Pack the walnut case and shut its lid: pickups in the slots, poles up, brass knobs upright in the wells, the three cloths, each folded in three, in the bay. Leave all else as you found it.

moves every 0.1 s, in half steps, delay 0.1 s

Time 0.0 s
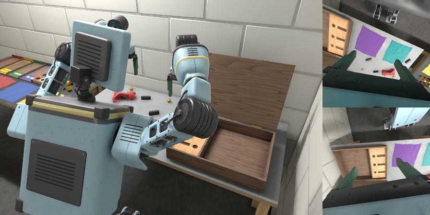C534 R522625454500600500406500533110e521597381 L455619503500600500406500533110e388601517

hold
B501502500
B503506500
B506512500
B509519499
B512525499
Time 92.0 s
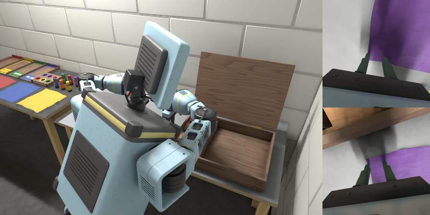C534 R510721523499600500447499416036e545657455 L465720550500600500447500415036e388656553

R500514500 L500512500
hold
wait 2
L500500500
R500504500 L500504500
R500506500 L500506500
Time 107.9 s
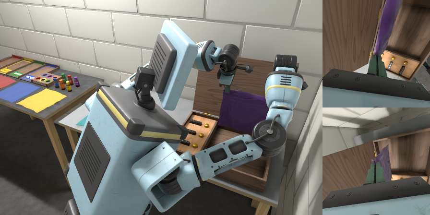C534 R623644469517594530455534417002e582627392 L576643493517594530456534417002e504612516

hold
hold
hold
hold
hold
hold
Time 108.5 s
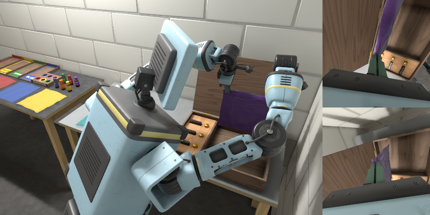C534 R623644469517594530455534417002e582627392 L576643493517594530456534417002e504612516

hold
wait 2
R500504500 L500504500
R498508499 L498508499
R498514499 L498514499
R498518499 L498518496
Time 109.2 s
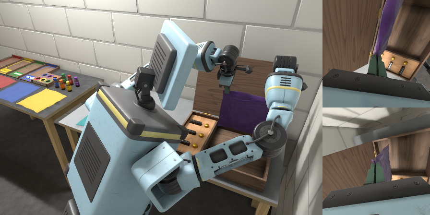C534 R623646469517594530455534417002e582628391 L576644493517594530456534417002e504612517

R498522496 L498522496
R498524496 L498526496
R498530496 L498530496
R495534496 L497532495
R497534495 L495534493
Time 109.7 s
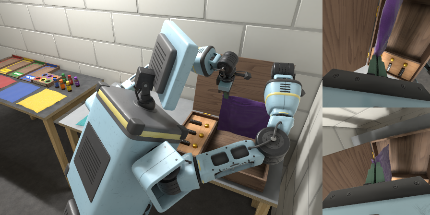C534 R622653468517594530455534417002e584633387 L576652492517594530456534417002e505615519

R497534495 L495536493
R497536495502500501500 L497538495
R498536496 L497536495
R500532500 L500532497
R500528506 L502528504502500501500
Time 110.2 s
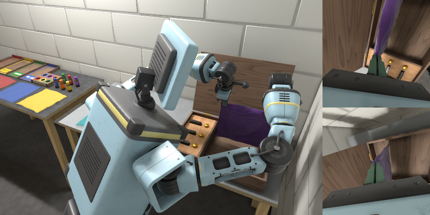C534 R621663467516594530455534417002e586638383 L575661490517594530456534417002e506619522

R508522515 L507524517
R513516525e497498521 L513518525
R515516532 L515514529
R515516532 L515516529
R515518529 L513518527
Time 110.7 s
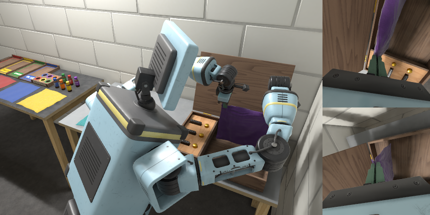C534 R625668473516594530455534417002e585639390 L578667496516594530456534417002e506623524

R515520526 L515520526
R513522525 L515522526
R513524525 L513524525
R513526522 L512526523
R510526522 L510526522
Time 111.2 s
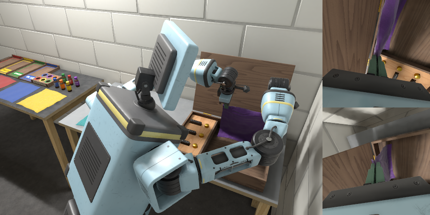C534 R628674479516594530455534417002e584642397 L582673503516594530456534417002e506627526

R511526520 L510528522
R512526523 L511528520
R513526522 L511528520
R511526520 L511526520
R508524518 L510524519
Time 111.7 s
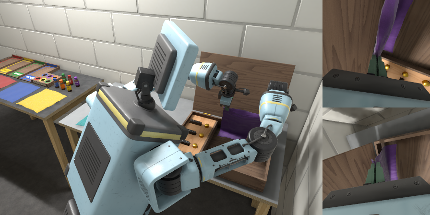C534 R631681485516594530455534417002e583645404 L585680509516594530456534417002e507631527

R507522517 L508520515
R507518514 L507516514
R506514511 L506514511
R506510508 L505512510
R503508508 L503508505
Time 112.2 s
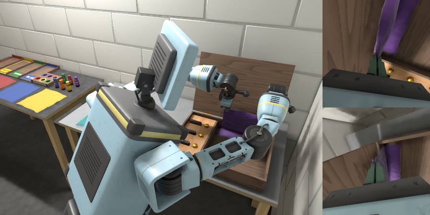C534 R633686488516594530455534417002e581647409 L587685512516594530456534417002e507634528

L502504504
hold
hold
hold
hold
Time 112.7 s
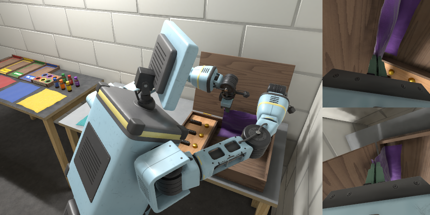C534 R633686489516594530455534417002e581647410 L587685513516594530456534417002e507634528

hold
hold
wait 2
R500504497 L498504496
R498510493 L497510492
R495518488 L495516488
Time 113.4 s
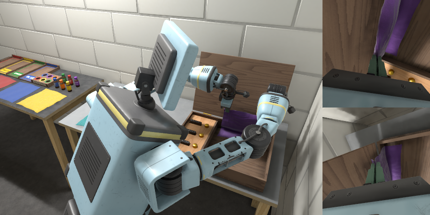C534 R633687489516594530455534417002e581648409 L586686512516594530456534417002e508635528

R492522485 L492520485
R492524482 L490526484
R490526481e510510464 L490528481
R489528480502500501500 L490528481
R490526478 L490526478
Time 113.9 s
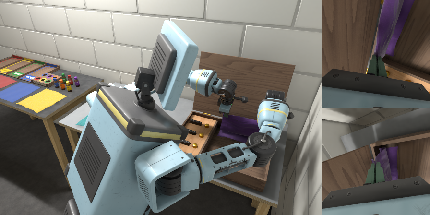C534 R631693484517594530456534417002e584651400 L584692508516594530456534417002e508637529

R490524478 L488524477
R488524477 L487522475
R487522475 L487522475
R487522475 L487522475
R487522475 L487522475
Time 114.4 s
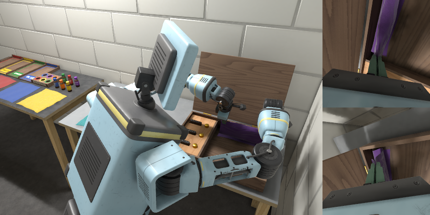C534 R627700478516594531455535417002e586655391 L581699501516594530456534417002e509640528

R487522475 L488522477
R488520477 L488520477
R489520480 L490518478
R492514485 L490514484
R495508490 L495510490
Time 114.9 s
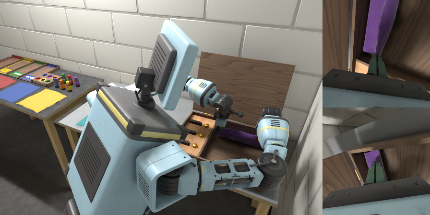C534 R624705472516594531455535417002e587658383 L578704495516594530456534417002e510642527

R497504495 L498506496
R498502499 L498502499
hold
hold
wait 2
R502504501 L502504501
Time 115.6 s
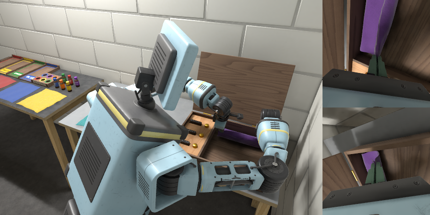C534 R624706471516594531455535417002e587659383 L577705494516594530456534417002e510642527

R502510504 L502508504
R502516507 L505516507
R503520508 L505520510
R506522511498500499500 L506522511e500504500
R507520514 L508520515
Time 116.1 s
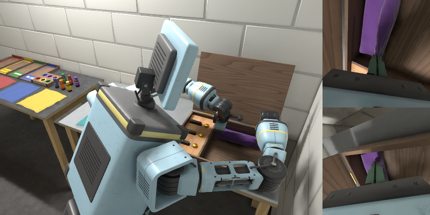C534 R625710473516594530456534417002e586660385 L578709496516594530456534417002e510644527

R508516518 L510516519
R511514520 L509514521
R510512522 L511512520
R510514522 L511514520
R511514520 L511514520
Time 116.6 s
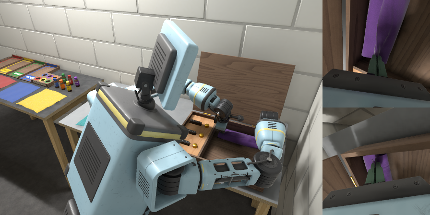C534 R627714478516594530456534417002e585662392 L581713501516594530456534417002e510646528

R511512520 L510514522
R510510522 L511512520
R511510520 L510510519
R508508515 L508508515
R506506511 L506506511
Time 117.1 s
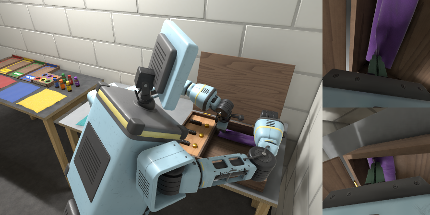C534 R630717483516594530456534417002e584663399 L584716507516594530456534417002e510649528

hold
hold
L500500500
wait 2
R500500503502500501510 L500500503498500499510
R503500505502500501514 L502500504498500499514
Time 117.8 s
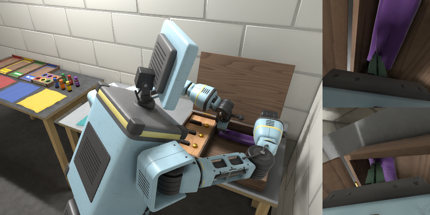C534 R630718484516594530456534417002e583664400 L584717507516594530456534417002e509649529

R503498508 L503498505
R502498507 L503498505
R503498503
hold
hold
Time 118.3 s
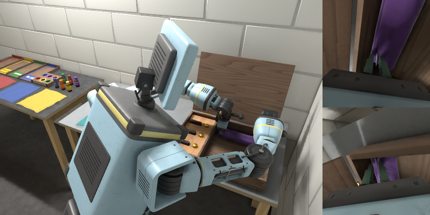C534 R631718485516594530456534417016e583664402 L585716508517594530456534417016e509649529

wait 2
R500492500 L500492500
R500482500 L499484502502500501500
R500470500 L499472502
R498464499500500500504 L498462499502500501505
R495458493 L497456492
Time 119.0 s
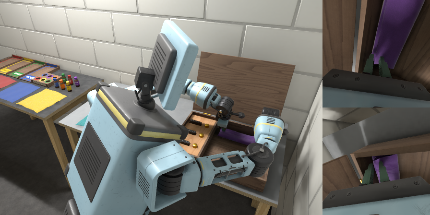C534 R631713485516594530456534417016e583661402 L585712509516594530456534417016e509646529

R492456485500500500509 L493456483499500502504
R490454481 L490454481
R490456478500500500505 L489456480500500500505
R488458477 L490458478
R487458475 L487460475
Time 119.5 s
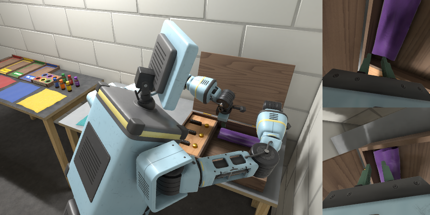C534 R629701481516594531455535417030e585656395 L582700504516594530456534417030e508639529

R484464470 L485462471
R482470466499500502504 L482468466500500500504
R482472463 L482472463
R480474462 L480474462
R481478464 L481478464
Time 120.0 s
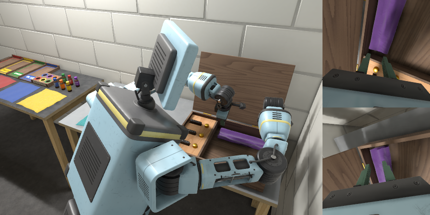C534 R624692472516594530455534417034e587653384 L578691496516594530455534417034e508634527

R482480469 L484480467
R487484475 L488484477
R492490482 L492488485500500500503
R497496492 L497494492
hold
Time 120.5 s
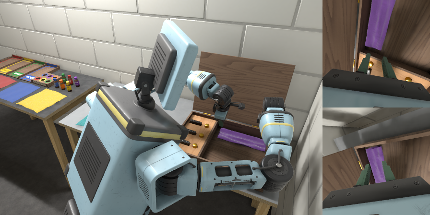C534 R621688465516594530455534417034e587653378 L574686489516594530456535417037e509631525

hold
hold
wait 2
R499508504 L503508503500500500496
R501516508498500499491 L505518507500500500489
R504528514 L509528511
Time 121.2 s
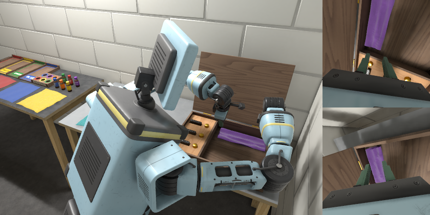C534 R620688466516594530455534417034e587653379 L574687489516594530455534417027e509632525

R504536520501500498487 L514536515500500500492
R504542522 L517542514
R506542524500500500492 L517544514500500500492
R506542524 L517544517
R503542524500500500492 L517544517500500500490
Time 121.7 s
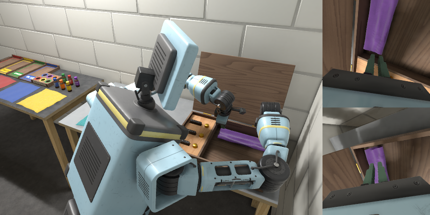C534 R622699471516594530456534417008e587658384 L578698493516594530455534417010e510639525

R503544524 L515544516
R506544524 L515544516
R507544522 L514544517
R509544521 L513544519
R511540520 L511540520
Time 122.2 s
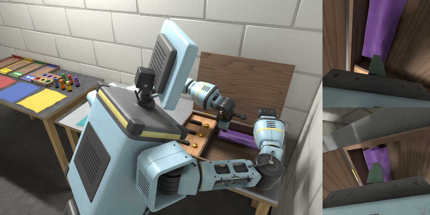C534 R623711477516594530456534417000e585664390 L583710497516594530455534417000e511646525

R511536520 L511536520
R510526519 L510526519
R507516514 L507516514
R505508507 L503508508
hold
